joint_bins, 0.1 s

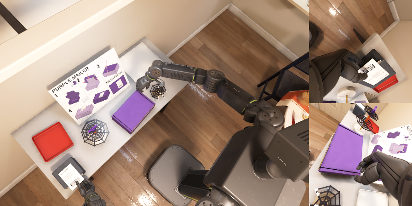R joints 61 22 -69 54 80 -62 -42, 611 -127 155, -8 -19 -98, 40 89 -21, 16, tips 12 25 104, 18 53 105, 3 54 105, -11 54 102, -23 56 92. L joints 35 66 -80 70 37 -2 -134, 524 487 75, 98 -8 -17, 17 -1 99, 20, tips 13 -23 104, 17 -56 105, 3 -56 106, -10 -57 102, -23 -58 92. Torso joints 877. Base. Camera 383 293 1194, 11 -35 -93, -76 -64 15

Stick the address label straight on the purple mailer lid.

128 128 128 128 128 128 128 55 128 125 128 128 130 128 128 130 128 128 130 128 128 130 128 128 128 128 128 128 128 128 61 128 126 128 128 130 128 128 130 128 128 130 128 128 131 128 128 128 128 128
